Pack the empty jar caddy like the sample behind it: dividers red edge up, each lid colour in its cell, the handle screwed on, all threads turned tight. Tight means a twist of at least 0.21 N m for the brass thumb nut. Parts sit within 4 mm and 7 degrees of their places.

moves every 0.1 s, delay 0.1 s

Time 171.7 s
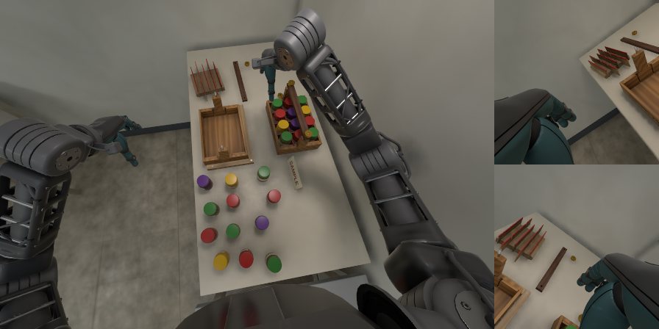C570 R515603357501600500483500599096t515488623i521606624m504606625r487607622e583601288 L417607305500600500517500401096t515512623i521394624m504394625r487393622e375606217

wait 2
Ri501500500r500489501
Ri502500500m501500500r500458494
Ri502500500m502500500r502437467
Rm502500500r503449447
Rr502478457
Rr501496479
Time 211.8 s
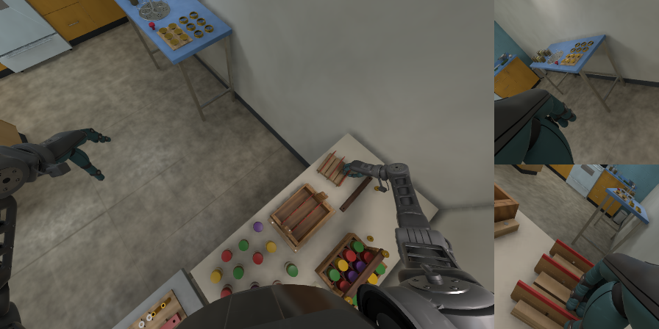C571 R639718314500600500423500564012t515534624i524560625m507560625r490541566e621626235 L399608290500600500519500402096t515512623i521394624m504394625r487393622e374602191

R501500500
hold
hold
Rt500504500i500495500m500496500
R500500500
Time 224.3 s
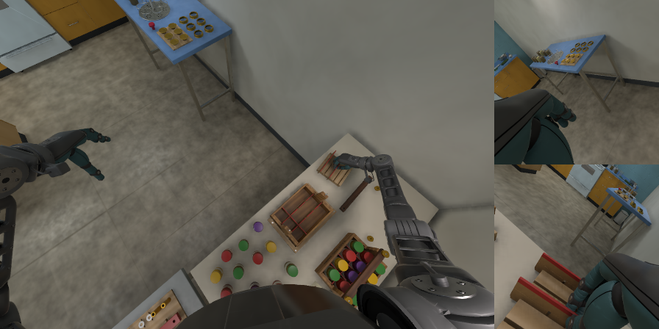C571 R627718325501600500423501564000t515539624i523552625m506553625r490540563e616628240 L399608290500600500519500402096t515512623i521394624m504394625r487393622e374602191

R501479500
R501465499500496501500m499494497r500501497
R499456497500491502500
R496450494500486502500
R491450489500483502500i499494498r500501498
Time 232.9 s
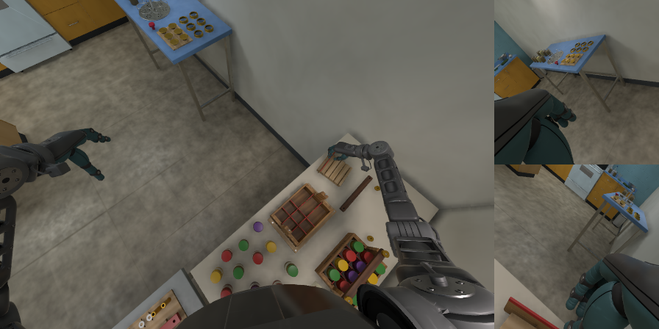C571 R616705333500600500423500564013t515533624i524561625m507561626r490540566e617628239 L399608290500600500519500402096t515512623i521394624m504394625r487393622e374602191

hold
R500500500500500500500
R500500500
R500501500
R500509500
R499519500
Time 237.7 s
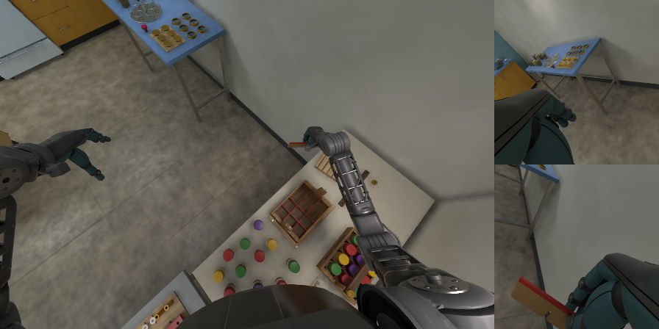C571 R574677335500600500500500600000t515540624i524553625m506553626r490543556e600639225 L400608292500600500516500401096t515512623i521394624m504394625r487393622e372602194

B476535436
B473538429
B470538426
B467535427
B467532430
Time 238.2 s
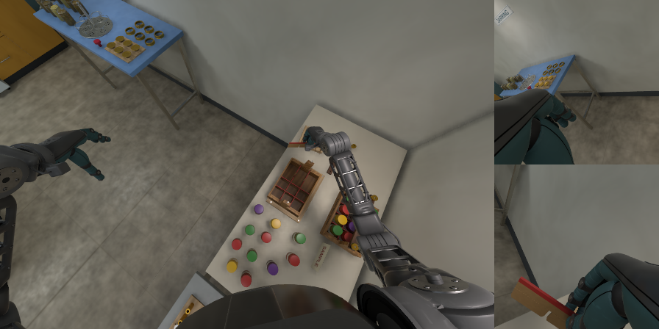C570 R577678333500600500505500600000t515540624i524553625m506553626r490543556e598640221 L401609298500600500511500401096t515512623i521394624m504394625r487393622e368603201

B469528436
B473522445
B478516457
B485510471
B492504486
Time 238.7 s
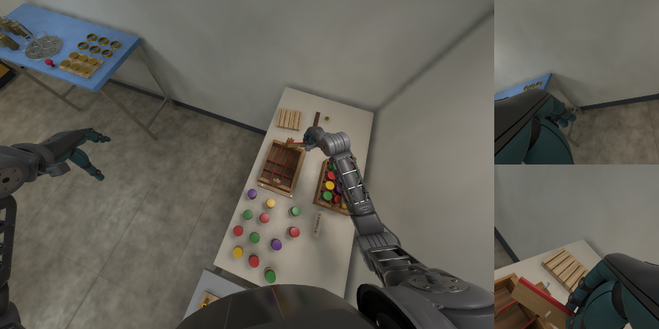C570 R574675338500600500500500600000t515540624i524553625m506553626r490543556e601637228 L401606295500600500516500401096t515512623i521394624m504394625r487393622e372600197

hold
hold
hold
hold
hold
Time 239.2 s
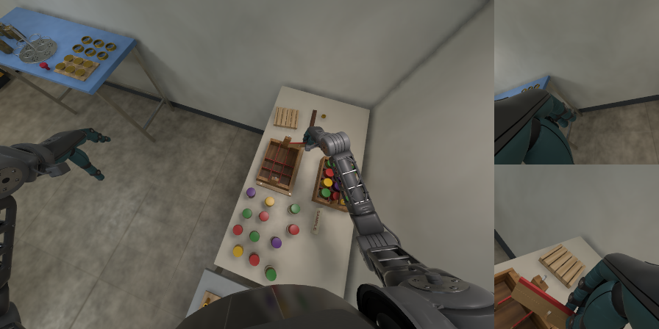C570 R573680342500600500499500600000t515540624i524553625m506553626r490543556e601642232 L400611296500600500517500401096t515512623i521394624m504394625r487393622e373605197

hold
R491500501501502500500
R481502503501505500500
R469509505502508499500
R464517506503511499500
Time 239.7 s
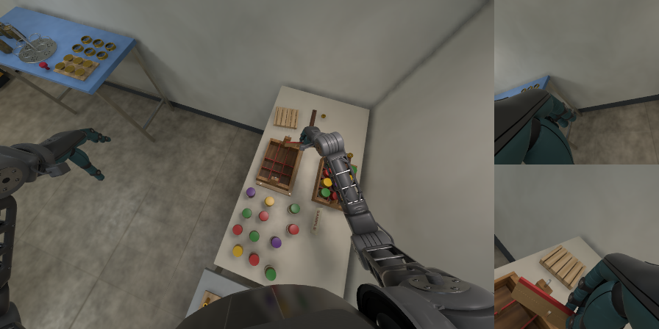C570 R566681343500600502506498600000t515540624i524553625m506553626r490543556e595644233 L400611296500600500517500401096t515512623i521394624m504394625r487393622e373605197

R466528504503514499500
R473537503504515499500e469507501
R482541502504514498500e482503502
R491539501503511498500e492501505
R496531501502508499500e499499506
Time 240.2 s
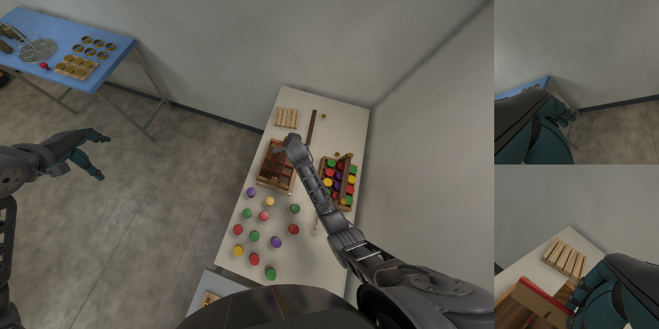C570 R553700345504600508529491595000t515540624i524553625m506553626r490543556e581648234 L400611296500600500517500401096t515512623i521394624m504394625r487393622e373605197

R499522500502505500500e500499504
R500511500
R500504500500501500500
R500500500
hold
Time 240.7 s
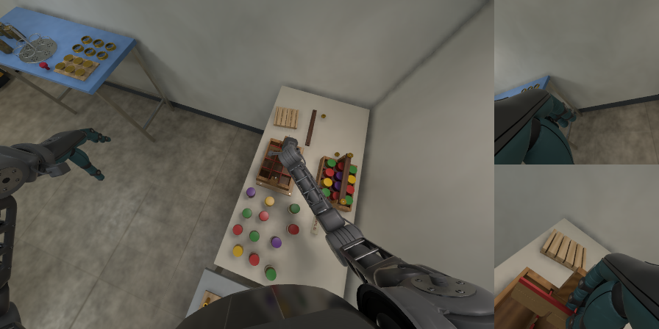C570 R553706345505599509534490593000t515540624i524553625m506553626r490543556e581647235 L400611296500600500517500401096t515512623i521394624m504394625r487393622e373605197

hold
R499501501499499501500
R498502502499499502500
R498502503499499502500
R498503502
R499505501499500501500
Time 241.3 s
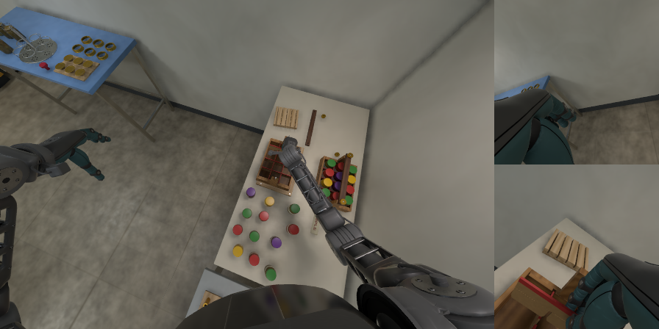C570 R552706345503600508533492594000t515540624i524553625m506553626r490543556e581647236 L400611296500600500517500401096t515512623i521394624m504394625r487393622e373605197

R499509500
R500510500
R500508500
R500507500
R500508500
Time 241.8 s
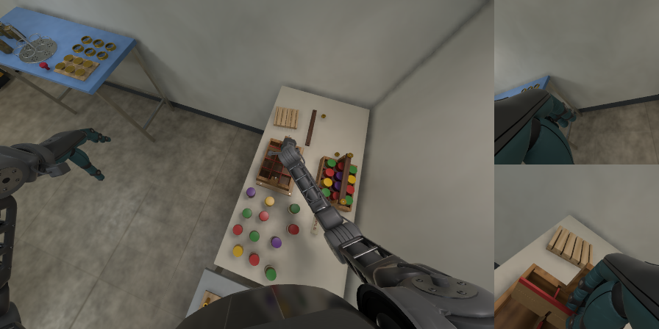C570 R552710346502600507533493594000t515540624i524553625m506553626r490543556e580647237 L400611296500600500517500401096t515512623i521394624m504394625r487393622e373605197

R499511500e502499504
R500514500e504498506
R501516500e505497508
R500517500e502498507
R500515500
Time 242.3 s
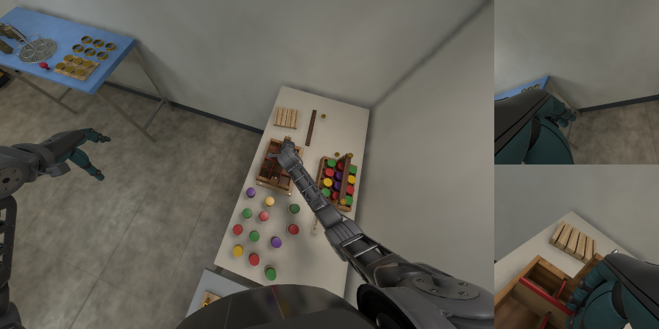C570 R552718346502600507533493594000t515540624i524553625m506553626r490543556e581646240 L400611296500600500517500401096t515512623i521394624m504394625r487393622e373605197

R499510500
R500504500
R500501500
hold
hold
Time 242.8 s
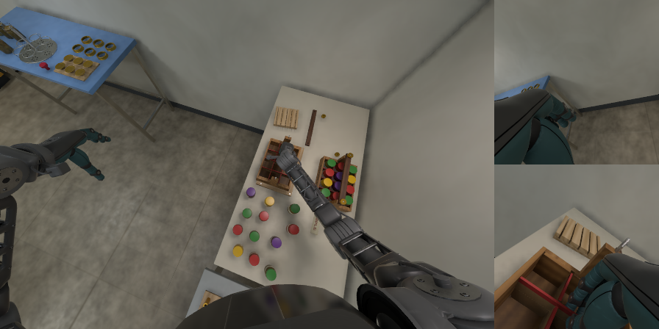C570 R552721346502600507533493594000t515540624i524553625m506553626r490543556e580646241 L400611296500600500517500401096t515512623i521394624m504394625r487393622e373605197

Rt500509497i499495498m500495498
Rt500503499i499498499m500498499
Rt500499500i500501500m500501500
Rt500497500i500504500m500503500
Rt500495500i500505500m500505500
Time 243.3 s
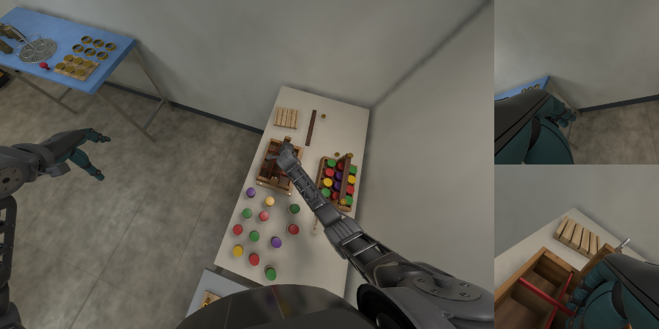C570 R552721346502600507533493594002t515538624i524555625m506555626r490543556e580646241 L400611296500600500517500401096t515512623i521394624m504394625r487393622e373605197

Rt500494500i500507500m500507500r500498504
Rt500497500i500504500m500505500r500499505
Rr500499505
R500499500r500499506
R500492500r500499505
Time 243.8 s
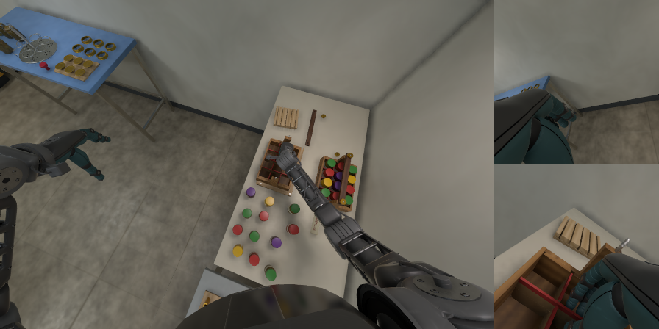C570 R552721346502600507533493594013t514533624i524560625m506561626r490541561e580646241 L400611296500600500517500401096t515512623i521394624m504394625r487393622e373605197

R501482500
R501471500r500500502
R500462500
R500456500
R500454500
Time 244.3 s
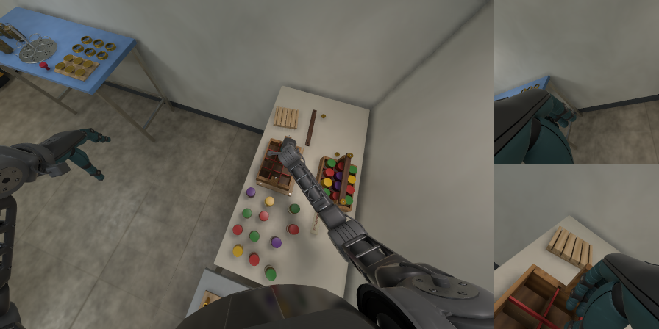C570 R552707346502600507533493594012t515533624i524560625m506561626r490540566e583646239 L400611296500600500517500401096t515512623i521394624m504394625r487393622e373605197

R501456500e510498502
R500462500
R500471500
R500480500
R500490500
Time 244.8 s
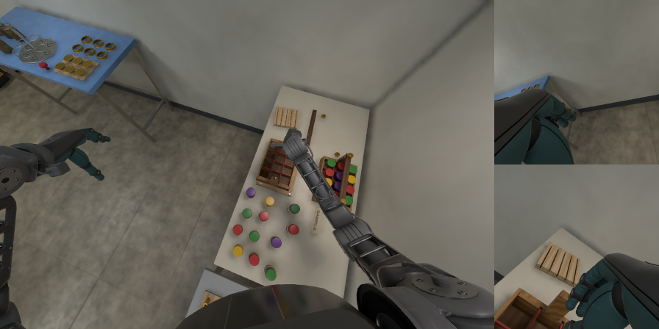C570 R552687346502600507533493594012t515533624i524560625m506561626r490540566e587645239 L400611296500600500517500401096t515512623i521394624m504394625r487393622e373605197

hold
hold
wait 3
Rt500495501i499507502m499497497
Rt500482502i499522503m499486485
Rt500467501i495534501m499481466
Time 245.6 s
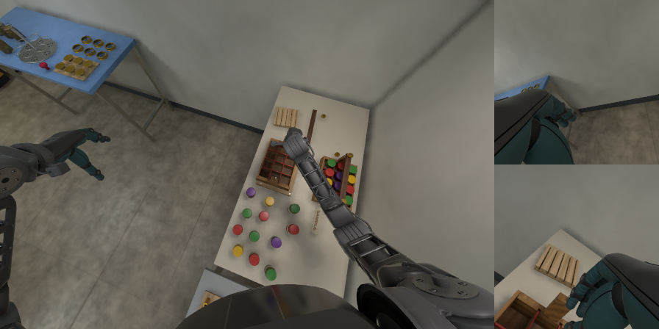C570 R552686346502600507533493594020t514527625i524569628m506555620r490540566e587645239 L400611296500600500517500401096t515512623i521394624m504394625r487393622e373605197

Rt501465499i492534497m500487457
Rt501472496i493524495m501497467
hold
Rt500493498m500501494
hold
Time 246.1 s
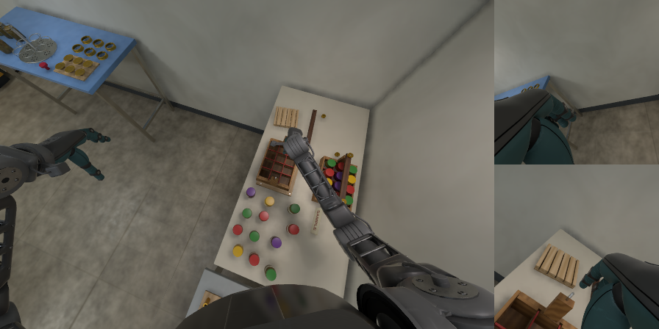C570 R552686346502600507533493594070t515489623i516605624m506543575r490540566e587645239 L400611296500600500517500401096t515512623i521394624m504394625r487393622e373605197

Rm500500499
hold
Rt500502501i500498501
R498500494t500517502i499482502
R495500484500501500500
R491500471499502500500t500512500
R487501460499503500500
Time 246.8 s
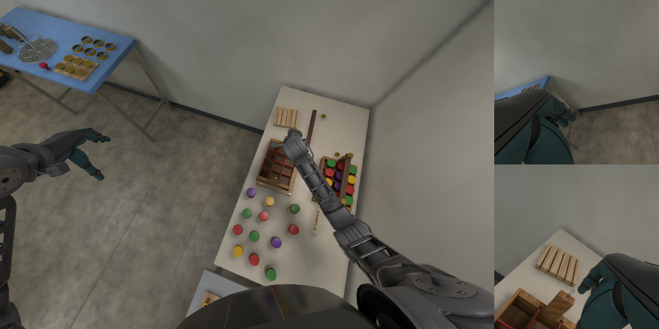C570 R551686343502600507534493594053t515499625i515591626m506543574r490540566e587646237 L400611296500600500517500401096t515512623i521394624m504394625r487393622e373605197

R484501454499503500500t500500498i500496500
R482501450499504500500t500502498e500503466
R482500449499504500500t500501500i501496500
R483500448498504500500t500513500i501485499m500500498r500500498
R483501448498504500500t500501500i500499500m500501500r501500500
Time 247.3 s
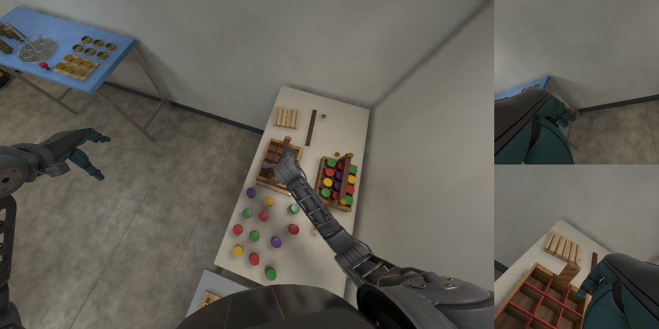C570 R543686318502600506540494592043t515506624i515584626m506543574r490540566e587648220 L400611296500600500517500401096t515512623i521394624m504394625r487393622e373605197

R482501448499504500500t500512499i500491499m500500499r500500499
R482501449499504500500t500498500i500507500m500500501r500500501e498496467
R482502449498504501500
R483504450498504501500e502493474
R482507449499504500500e507493481
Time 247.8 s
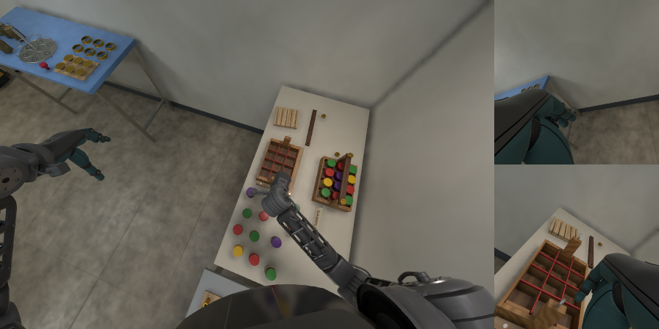C570 R533686291501600503546497589035t515512625i515581625m506543574r490540566e585646201 L400611296500600500517500401096t515512623i521394624m504394625r487393622e373605197

R484513451499505500500e504494481
R484520453498505500500e497494478
R486528460498505501500e494494481
R489535471499504501500e500498496
R494534483499503500500e503502508
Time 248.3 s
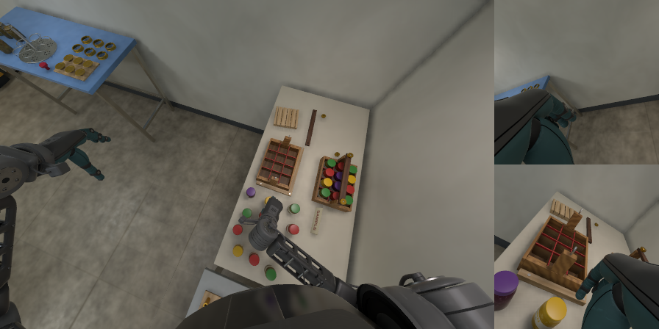C570 R524697263500600501555499584038t515510625i515583625m506543574r490540566e585643190 L400611296500600500517500401096t515512623i521394624m504394625r487393622e373605197

R498527493499502500500e501503508
R499516498
R500507500
hold
hold
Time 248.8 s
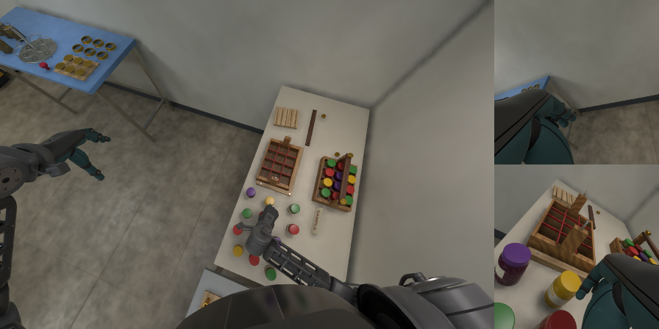C570 R523707260500600500557500582038t515510625i515583625m506543574r490540566e586644192 L400611296500600500517500401096t515512623i521394624m504394625r487393622e373605197

R500501500
R500508500
R500516500
R500519500500501500500
R500517500
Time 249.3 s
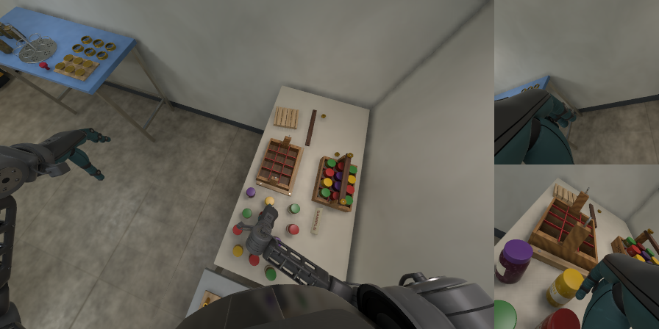C570 R523710260500600500557500582038t515510625i515583625m506543574r490540566e585644193 L400611296500600500517500401096t515512623i521394624m504394625r487393622e373605197

R500510500
hold
hold
R500500500
Rt500505500i500495500
hold
